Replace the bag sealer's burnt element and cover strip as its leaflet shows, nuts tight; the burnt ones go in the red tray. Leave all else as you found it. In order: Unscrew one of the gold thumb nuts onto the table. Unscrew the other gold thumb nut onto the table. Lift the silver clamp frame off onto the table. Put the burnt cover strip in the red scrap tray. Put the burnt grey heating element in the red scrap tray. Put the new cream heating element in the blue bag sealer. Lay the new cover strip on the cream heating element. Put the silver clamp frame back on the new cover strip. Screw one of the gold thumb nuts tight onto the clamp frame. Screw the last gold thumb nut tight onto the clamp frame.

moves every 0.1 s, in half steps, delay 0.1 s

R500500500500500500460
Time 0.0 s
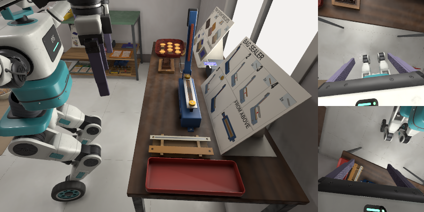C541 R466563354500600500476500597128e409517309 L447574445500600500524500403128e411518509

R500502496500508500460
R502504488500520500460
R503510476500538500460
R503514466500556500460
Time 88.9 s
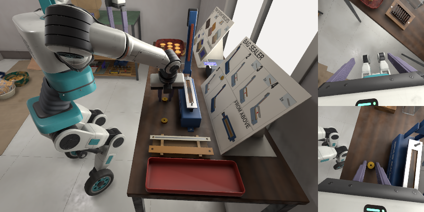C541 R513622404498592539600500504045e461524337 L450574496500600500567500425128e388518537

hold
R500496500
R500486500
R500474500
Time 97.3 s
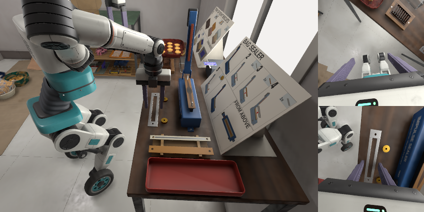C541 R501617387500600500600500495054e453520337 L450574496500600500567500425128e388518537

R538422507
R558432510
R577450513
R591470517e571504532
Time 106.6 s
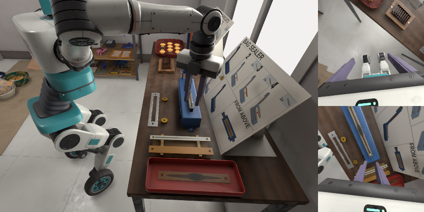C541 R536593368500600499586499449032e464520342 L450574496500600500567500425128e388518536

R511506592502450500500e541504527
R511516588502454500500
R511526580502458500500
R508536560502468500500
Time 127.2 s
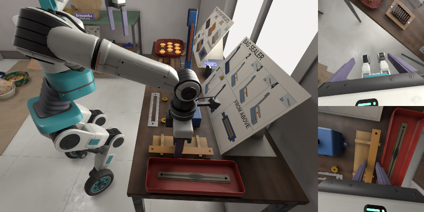C541 R521620332500600500496500400027e451525332 L450574496500600500567500425128e388518537

hold
R500496500
R500488500
R502478500
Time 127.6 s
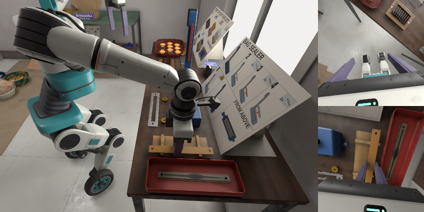C541 R521619332500600500496500400027e451525332 L450574496500600500567500425128e388518537

R502470502
R502454508500494502500
R505434520500486500500
R509430536500474500500
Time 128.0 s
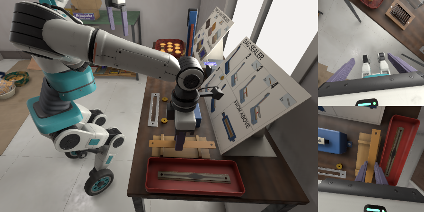C541 R522610334500600500500500400027e450523333 L450574496500600500567500425128e388518537

R514440550500464500500
R518456557500458502500
R518472561500456502500
R518484561502454500500
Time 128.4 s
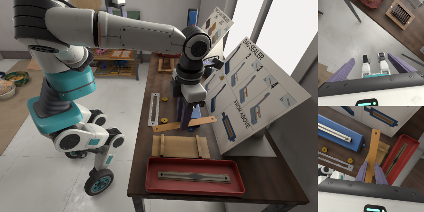C541 R525598345500600499527499404027e450521335 L450574496500600500567500425128e388518537

R518490561502454500500
R518494561500456500500
R518496561500456500500
R518496563502456500500
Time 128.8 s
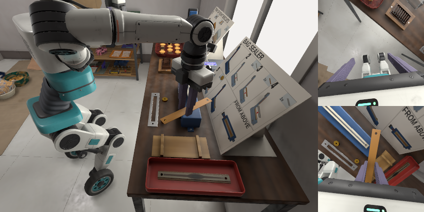C541 R529596358500600499558500419027e457522336 L450574496500600500566500425128e388518537

R518496561502456500500
R518498561502456500500
R516498561502456500500
R516498559500454500500
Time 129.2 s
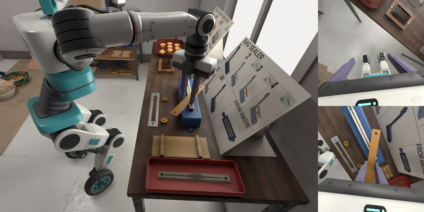C541 R533595372499600500582500443027e465526338 L450574496500600500567500425128e388518537

R518498561500454498500
R518500559502458500500
R516500557502460500500
R516504549502464500500
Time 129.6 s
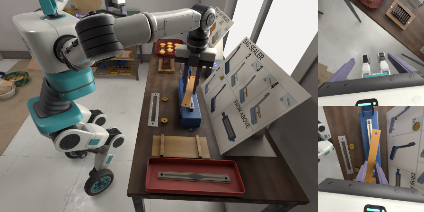C541 R536595385499600500597501474027e474529342 L450574496500600500567500425128e388518537

R513506542502470498500
R509510530502478498500
R505514518500488500500
R502514508500494500500
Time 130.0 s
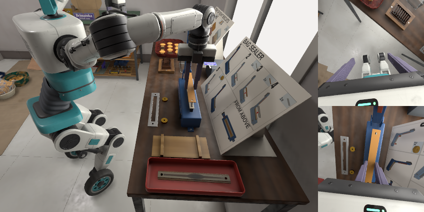C541 R539597393500600500600500494027e479530346 L450574496500600500566500425128e388518537

hold
hold
hold
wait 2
R500500500
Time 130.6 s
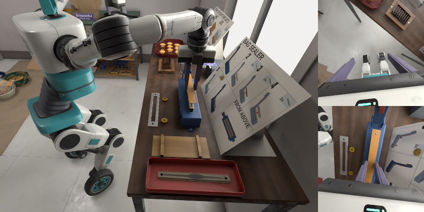C541 R539598394500600500600500496027e480530347 L450574496500600500567500425128e388518537

R500502502
R500506502
R500510500
R500514500
R500516500
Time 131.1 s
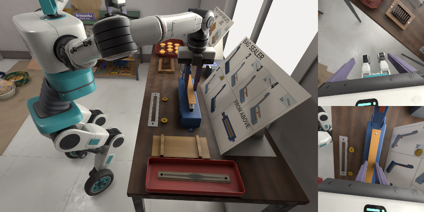C541 R539600394500600500600500496027e480531347 L450574496500600500567500425128e388518537

R500518500
R500518500
R500516500
R500512500
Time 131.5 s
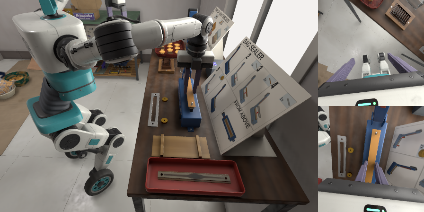C541 R539604394500600500600500496027e481532346 L450574496500600500567500425128e388518537

hold
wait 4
R500500500500500500527
hold
hold
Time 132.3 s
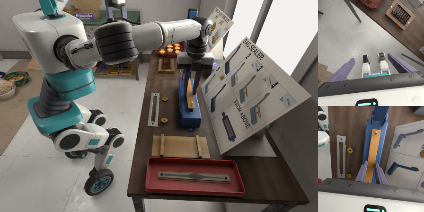C541 R539605394500600500600500496027e481533346 L450574496500600500567500425128e388518537

hold
hold
hold
R500494500
R500484500
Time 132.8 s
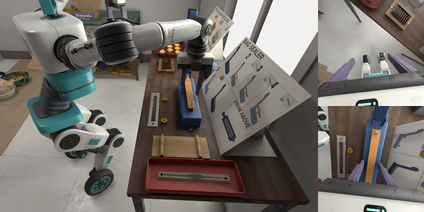C541 R539605394500600500600500496054e481533346 L450574496500600500567500425128e388518537

R494478500
R484478499
R466488495
R446500494
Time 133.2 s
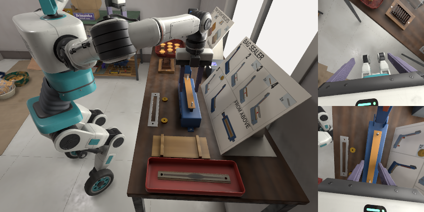C541 R536600394500600500600500496054e480532345 L450574496500600500567500425128e388518537

R428512493
R416520493
R410526491
R410530489
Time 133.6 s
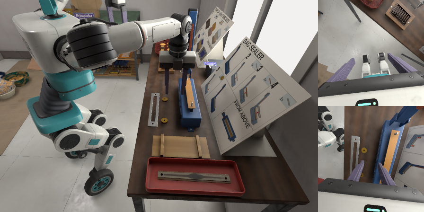C541 R520604392501600500600499496054e470532338 L450574496500600500566500425128e388518537

R414530489
R424526489
R443526486
R471530483
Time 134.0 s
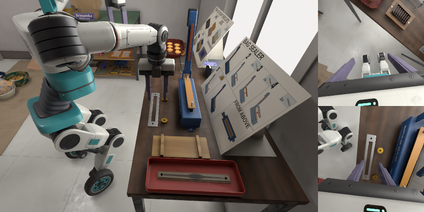C541 R502610390501600500600499496054e457527333 L450574496500600500567500425128e388518537

R493530484
R502524492
R500516498
hold
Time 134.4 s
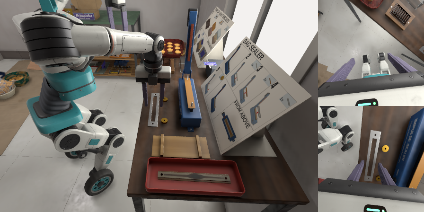C541 R500616387500600500600500496054e454527332 L450574496500600500566500425128e388518537

hold
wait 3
R500508500
R500518500
R500526500
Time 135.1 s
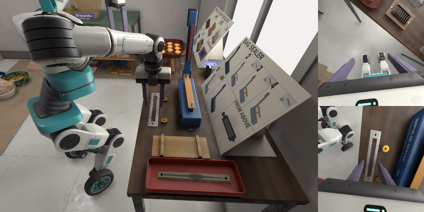C541 R500617387500600500600500496054e454527332 L450574496500600500567500425128e388518537

R502528500
R500524500
R500516500
hold
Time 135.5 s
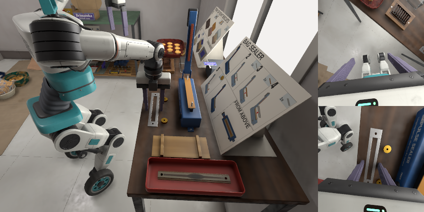C541 R500622387500600500600500496054e456528332 L450574496500600500567500425128e388518537

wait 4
R500500500500500500474
hold
hold
hold
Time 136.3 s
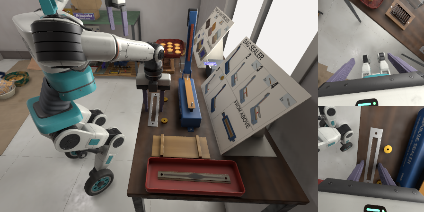C541 R500623387500600500600500496047e457528332 L450574496500600500567500425128e388518537

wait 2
R500496500
R500490500
R500480502
R500470502
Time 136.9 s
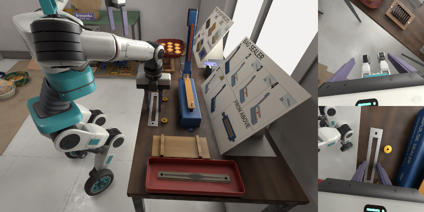C541 R500622387500600500600500496039e456528332 L450574496500600500566500425128e388518537

R508462508
R523456517
R545454520
R571452518
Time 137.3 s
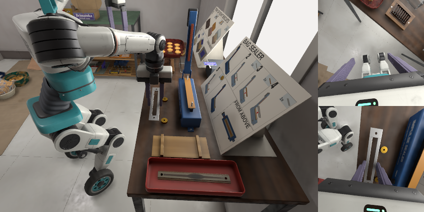C541 R502614389500600500600500496039e457528332 L450574496500600500567500425128e388518537

R585452513
R588452509e559518526
R588454507
R582460507
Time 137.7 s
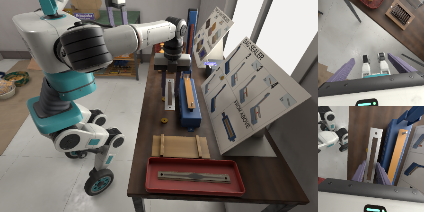C541 R520604392499600500600501496039e469532337 L450574496500600500567500425128e388518537

R572470507
R560478506
R542488505
R524502503
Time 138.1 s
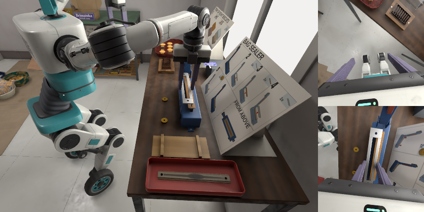C541 R535597393499600500600501496039e479534344 L450574496500600500566500425128e387518536

R512508502
hold
hold
hold
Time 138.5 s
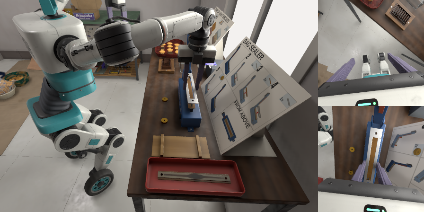C541 R539598394500600500600500496039e481533346 L450574496500600500566500425128e388518537

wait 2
R500500502
R498502504
R498506502
R500508500
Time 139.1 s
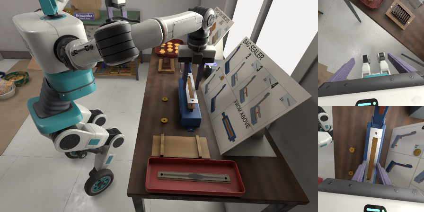C541 R539598394500600500600500496039e481533346 L450574496500600500567500425128e388518537

R500512500
R500514500
R500514500
R500514500
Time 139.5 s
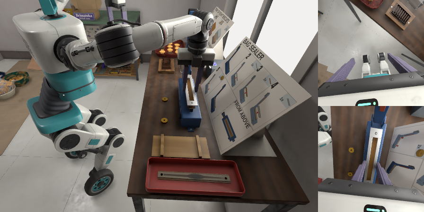C541 R539601394500600500600500496039e481534346 L450574496500600500566500425128e388518537

R500512500
R500510500
hold
hold
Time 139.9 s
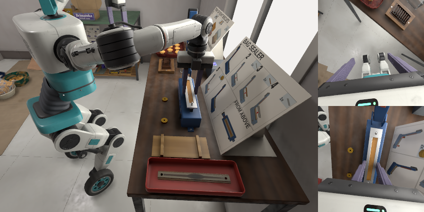C541 R539604394500600500600500496039e482536345 L450574496500600500566500425128e388518537

hold
hold
hold
R500502500500500500511
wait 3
R500494500
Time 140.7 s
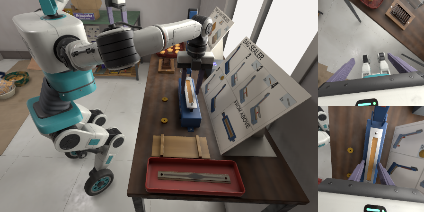C541 R539604394500600500600500496050e482536345 L450574496500600500567500425128e388518537

R500482500
R494474498502496500500
R486476496504488500500
R472486491506476502500e475504475
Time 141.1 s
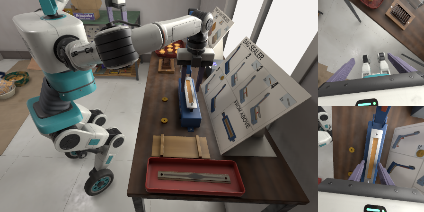C541 R538600394500600501600500498050e481535345 L450574496500600500567500425128e388518537

R453498484512464502500e455496464
R439508478518452503500e440498454
R427518471520440507500e436504454
R423526465520434509500
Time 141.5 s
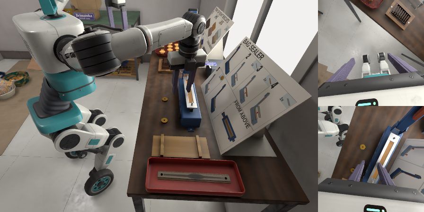C541 R527601390497599512596500529050e472535337 L450574496500600500566500425128e388518537

R430528454520432513500
R446528444519432515500e475508485
R466526435515438517500e496508494
R478526435511446516500
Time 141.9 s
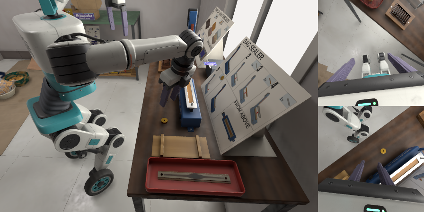C541 R513607379479596521570500572050e461537330 L450574496500600500567500425128e387518537

R486530446508458512500
R493530462504472508500
R497524480500484506500
R500518492
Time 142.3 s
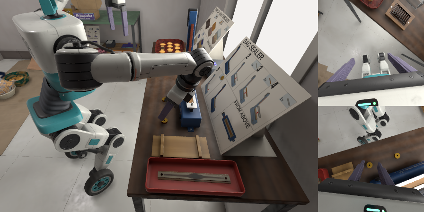C541 R511613369466592519548499588050e464540330 L450574496500600500566500425128e387518537

hold
hold
hold
hold
hold
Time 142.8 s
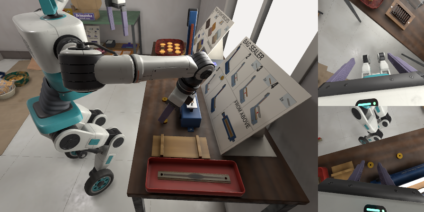C541 R511614369465592518546500589050e465541330 L450574496500600500567500425128e388518537

R500504500500492500486
R500510500500486500500
R500520500500484500500
R498528500500486500500
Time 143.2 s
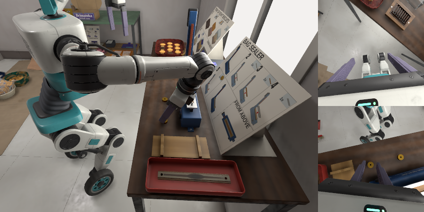C541 R511616369464592516540500592036e466542331 L450574496500600500567500425128e388518537

R498528500
R500522500
R500512500
hold
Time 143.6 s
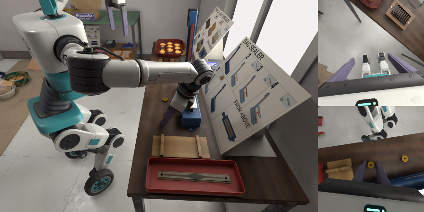C541 R511621369463592514536500593036e468543331 L450574496500600500566500425128e388518537

hold
hold
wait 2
Re500478508
Re503462516
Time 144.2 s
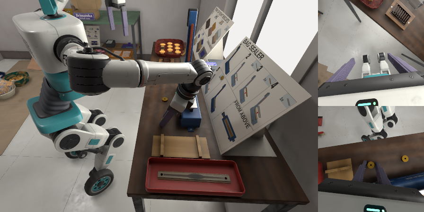C541 R511621369463592514536500593036e468543331 L450574496500600500567500425128e388518537

Re505462518
Re503462518
Re507462522
Re507462524
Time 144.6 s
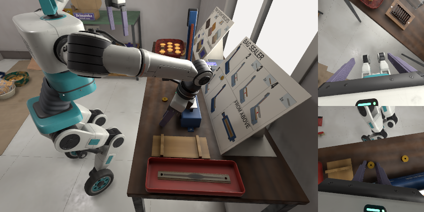C541 R510621369463592514536500593036e468535335 L450574496500600500566500425128e388518536

Re507462526
Re505472520
hold
hold
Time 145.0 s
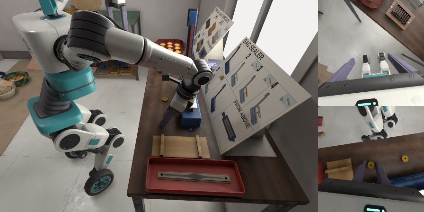C541 R510621369463592514536500593036e470528340 L450574496500600500567500425128e388518537

R502500500500500500480
hold
R500500500
hold
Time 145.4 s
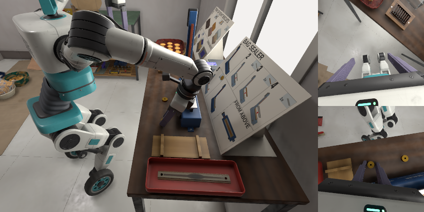C541 R511621369463592514536500593036e470528340 L450574496500600500566500425128e388518537

hold
hold
R500498500
R500492500
R500484500
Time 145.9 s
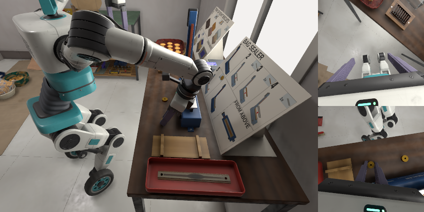C541 R511621369463592514536500593026e470528340 L450574496500600500567500425128e388518537

R498474500
R500466500
R510454504500496500500
R526446507500494500500
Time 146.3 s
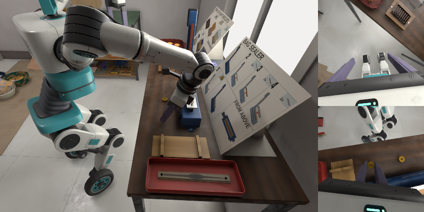C541 R511615369464592514536500593026e468526340 L450574496500600500567500425128e388518537

R552442508500494500500e533504521
R572442509500494500500e553514530
R578446511500494500500e559520538
R574452509500496500500e558514548
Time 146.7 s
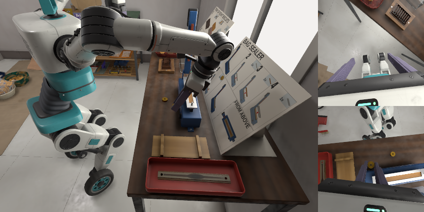C541 R523602371463592512531500595026e475527344 L450574496500600500566500425128e388518537

R562464508500496500500
R552476508
R534494505500498498500
R518506503
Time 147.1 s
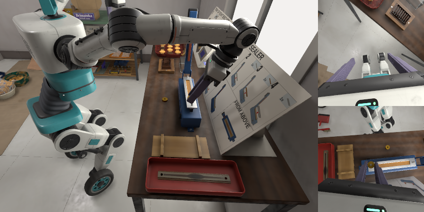C541 R536595373462592511528500596026e486529355 L450574496500600500567500425128e387518536

hold
R502502500
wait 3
R500502500
R500504500
